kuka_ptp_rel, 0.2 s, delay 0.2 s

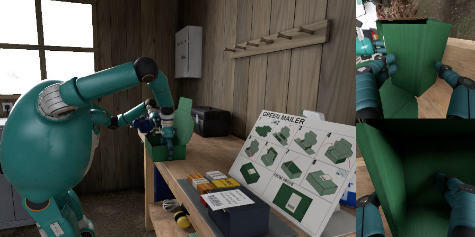R joints 120 45 -118 97 111 -55 -26, 476 -109 20, 1 -1 -100, 1 100 -1, 72, tips 0 -45 146, 12 44 146, -12 44 147. L joints 48 40 -15 102 88 -86 -44, 474 92 79, 4 -74 -67, 1 67 -74, 72, tips 0 45 145, 12 -45 146, -12 -44 146. Torso joints 468. Base. Camera 187 -1156 375, 31 94 -16, 95 -31 1

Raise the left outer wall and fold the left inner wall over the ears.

R: GRIP(78.7)
L: PTP_REL {A1 -0.02, A2 0.01, A3 0.01, A4 0.07, A5 0.00, A6 -0.01, A7 0.05}
L: GRIP(73.1)
L: SET_index({index_x 0.0, index_y 1.6, index_z 0.0})
